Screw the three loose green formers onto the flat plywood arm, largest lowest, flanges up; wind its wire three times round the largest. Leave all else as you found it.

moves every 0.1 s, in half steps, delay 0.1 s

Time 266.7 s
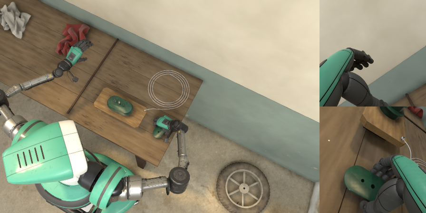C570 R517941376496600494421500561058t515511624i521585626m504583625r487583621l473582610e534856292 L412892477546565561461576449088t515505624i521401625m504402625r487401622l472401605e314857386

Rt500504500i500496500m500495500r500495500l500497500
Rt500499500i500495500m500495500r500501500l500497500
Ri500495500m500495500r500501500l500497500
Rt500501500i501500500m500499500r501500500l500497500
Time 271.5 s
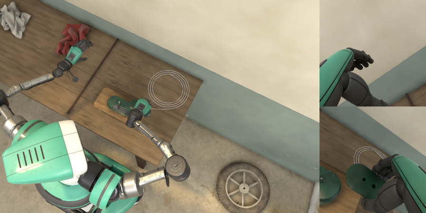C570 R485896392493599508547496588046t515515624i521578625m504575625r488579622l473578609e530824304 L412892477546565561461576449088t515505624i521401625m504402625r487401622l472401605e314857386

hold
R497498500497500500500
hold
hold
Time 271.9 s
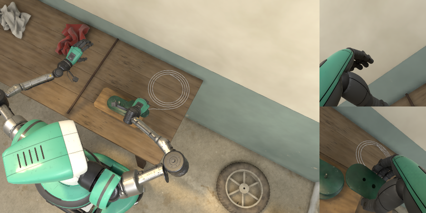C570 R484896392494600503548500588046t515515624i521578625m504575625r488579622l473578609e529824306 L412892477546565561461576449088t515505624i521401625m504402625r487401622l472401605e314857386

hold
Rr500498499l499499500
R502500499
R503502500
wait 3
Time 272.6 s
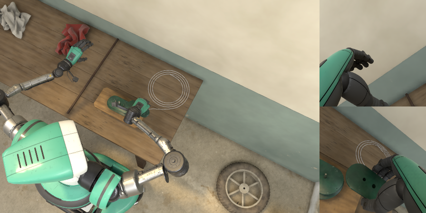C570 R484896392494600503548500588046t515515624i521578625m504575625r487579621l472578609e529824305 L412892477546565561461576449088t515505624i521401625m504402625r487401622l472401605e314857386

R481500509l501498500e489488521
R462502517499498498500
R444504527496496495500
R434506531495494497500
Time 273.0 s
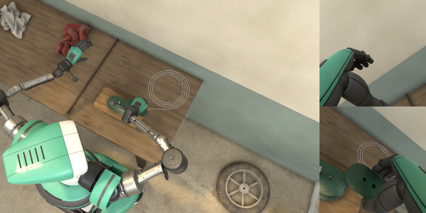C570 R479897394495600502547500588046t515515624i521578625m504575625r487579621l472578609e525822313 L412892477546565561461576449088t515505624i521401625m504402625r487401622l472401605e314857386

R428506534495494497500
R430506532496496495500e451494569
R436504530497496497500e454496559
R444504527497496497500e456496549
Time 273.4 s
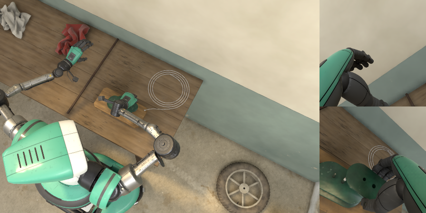C570 R464898401498600498544502590046t515515624i521578625m504575625r487579621l472578609e516821328 L412892477546565561461576449088t515505624i521401625m504402625r487401622l472401605e314857386

R456504520497496497500e465504539
R468500515e474500525
R484500509500498500500e486498512
Re495500504
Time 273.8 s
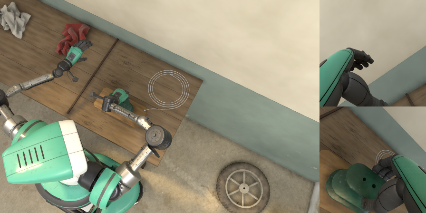C570 R456899405499600496542504591046t515515624i521578625m504575625r487579621l472578609e510821334 L412892477546565561461576449088t515505624i521401625m504402625r487401622l472401605e314857386

R500498500
hold
L500500500
R500504500
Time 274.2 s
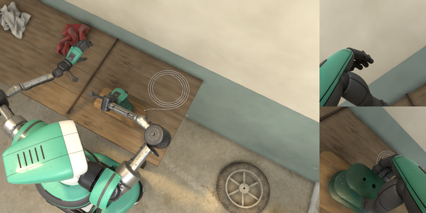C570 R456899406499600497541503591046t515515624i521578625m504575625r487579621l472578609e510821334 L412892477546565561461576449088t515505624i521401625m504402625r487401622l472401605e314857386

R500508500
R502510499
R502510499
R499512498
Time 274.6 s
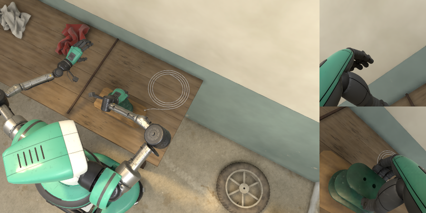C570 R456901406499600497541503591044t515516624i521577625m504575625r487579621l472578609e510822334 L412892477546565561461576449088t515505624i521401625m504402625r487401622l472401605e314857387

R499514498t500514498i500493500m501496499
R500514500i500492500m500495499r500497500l501498500
R500500500t500510499l501497500
Rr500499500
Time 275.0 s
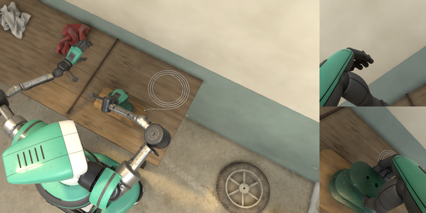C570 R456902406499600497541503591038t515520624i521575625m504572625r487577621l472577609e510823335 L412891477546564561461576449088t515505624i521401625m504402625r487401622l472401605e314857387

Rt500511498i500493499r500499500l501497500
hold
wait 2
R500498500
R500494500
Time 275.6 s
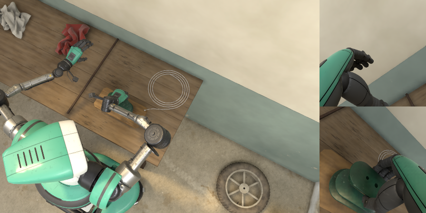C570 R456902405499600497541503591038t515520624i521574625m504572625r487577621l472577609e510823335 L412892477546565561461576449088t515505624i521401625m504402625r487401622l472401605e314857387

R500490500
R500488500
R500488500
hold
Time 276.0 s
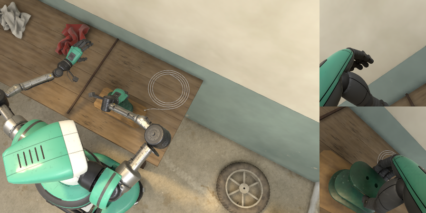C570 R456900406499600497541503591038t515520624i521574625m504572625r487577621l472577609e510823334 L412892477546565561461576449088t515505624i521401625m504402625r487401622l472401605e314857387

hold
hold
R502500499502500493500
R500502497504500486500
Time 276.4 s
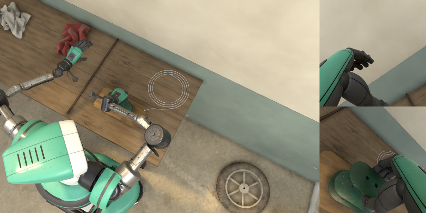C570 R456900406501600497541502591038t515520624i521574625m504572625r487577621l472577609e509822334 L412892477546565561461576449088t515505624i521401625m504402625r487401622l472401605e314857387

R499504498505500482500
R500504500507500481500
R500504500507498483500
R500502500505498488500
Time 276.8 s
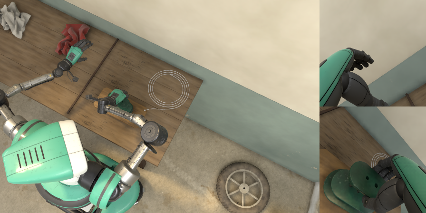C570 R456901406514599502540493591038t515520624i521574625m504572625r487577621l472577609e505821338 L412892477546565561461576449088t515505624i521401625m504402625r487401622l472401605e314857387

hold
R502500499
hold
hold
hold
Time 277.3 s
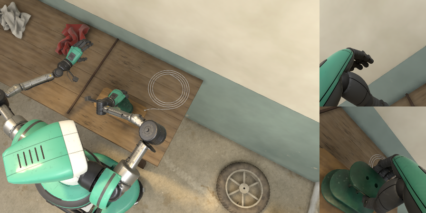C570 R457902406516599503540491591038t515520624i521574625m504572625r487577621l472577609e504821338 L412892477546565561461576449088t515505624i521401625m504402625r487401622l472401605e314857387

hold
R499500498
R499504498
R499508498
R500510500
R500510500
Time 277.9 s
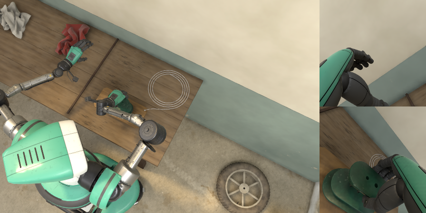C570 R456903405516599502540491591038t515520624i521574625m504572625r487577621l472577609e504822339 L412892477546565561461576449088t515505624i521401625m504402625r487401622l472401605e314857387

R500510500
R500510500
R500510500e501516504
R500510500e501516504
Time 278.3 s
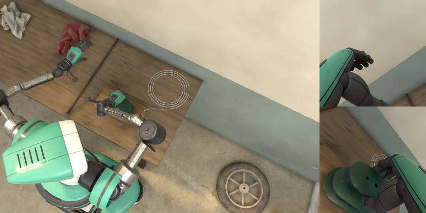C570 R456906406516599502540491591038t515520624i521574625m504572625r487577621l472577609e504824339 L412892477546565561461576449088t515505624i521401625m504402625r487401622l472401605e314857387

R500510500e503516503
R500510500e503514503
R499510498e501512502
R500504500t500511499r500498500l502497500e501508502
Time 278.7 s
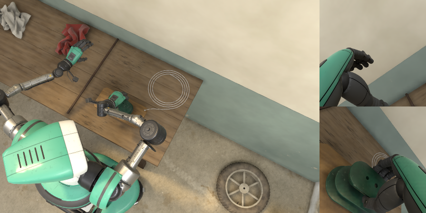C570 R456908406516599502540491591038t515520624i521574625m504572625r487577621l472577609e505827340 L412892477546565561461576449088t515505624i521401625m504402625r487401622l472401605e314857387

hold
hold
hold
R500508500
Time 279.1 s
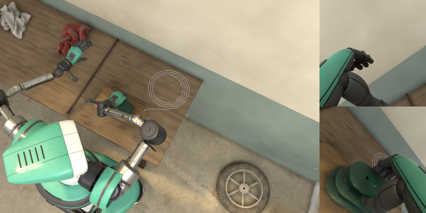C570 R456908406516599503540491591038t515520624i521574625m504572625r487577621l473576609e505827340 L412892477546565561461576449088t515505624i521401625m504402625r487401622l472401605e314857387

R500514500
R499514498
R499508498t500509499i500496500l500499500
R500504500t500503500i500498500m500499500r500499500
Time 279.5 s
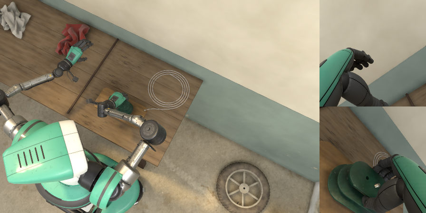C570 R456911406516599503540491591038t515520624i521574625m504572625r487577621l473576609e505829340 L412892477546565561461576449088t515505624i521401625m504402625r487401622l472401605e314857387

Rt500499500i500501500m500501500r500501500l500501500
Rt500499500m500502500r500502500
Rt500498500i500501500m500502500r500502500l501502500
Rt500497500i500502500m500503500r500503500l501503500
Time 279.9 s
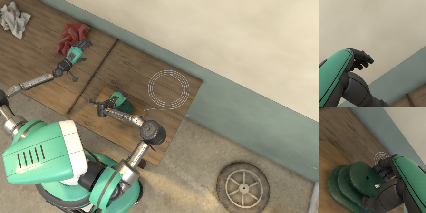C570 R456911406516599502540491591041t515519624i521576625m504573625r487579622l473577609e505829340 L412892477546565561461576449088t515505624i521401625m504402625r487401622l472401605e314857387

Rt500493500i500505500m500507500r500505500l501505500
R500502497t500485500i500512500m500512500r500510500l500511500
Rt500479500i500516500m500515501r500513500l500510499
Rt501479499i500510500m500511500r500508500
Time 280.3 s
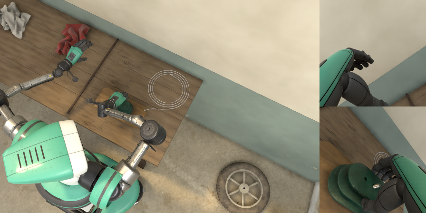C570 R456911406516599502540491591065t515506624i521588626m504586625r487589622l473589609e505829340 L412892477546565561461576449088t515505624i521401625m504402625r487401622l472401605e314857387

Rt501491500i500503500l499504499
Rt500502500
Rt500506501
hold
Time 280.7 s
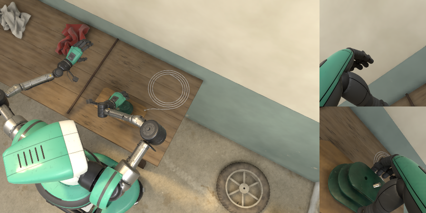C570 R456911406516599502540491591076t515500624i521592626m504591625r487592622l472591608e505829340 L412892477546565561461576449088t515505624i521401625m504402625r487401622l472401605e314857387

hold
Rt500501500
Li499499500m500506499r500502500
Lt500503500i497497500m500528492r500518498l501508503
Lt500505499i496495499m501548472r501548482l504535503
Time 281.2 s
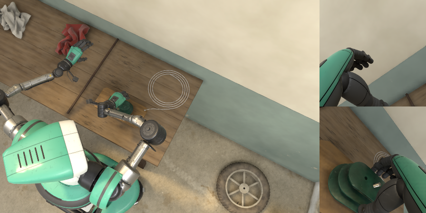C570 R456911406516599503540491591074t515502624i521592626m504591625r487592622l472592608e505829340 L412892477546565561461576449085t515506624i520400625m504413624r487407621l472403606e314857387

Lt500506499i495495499m502544456r502554458l507557482
Lm502524461r503535452l506549457
Lm501507481r501512467l503523454
Li500499500m500502493r501502488l500501475
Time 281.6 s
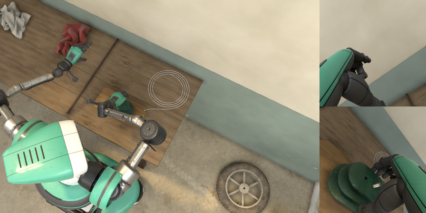C570 R456911406516599503540491591074t515502624i521592626m504591625r487592622l472592608e505829340 L412892477546565561461576449071t515512623i515396624m506456578r490460573l479463570e314857387

Lm500500496r500500498l500498491
R500496500 L498502501t500498501i500503501r500499496l500499497
R500478500 L491512508493498504500t500492501i500510501
R503456500 L480528517485494508500t500488501i500515501
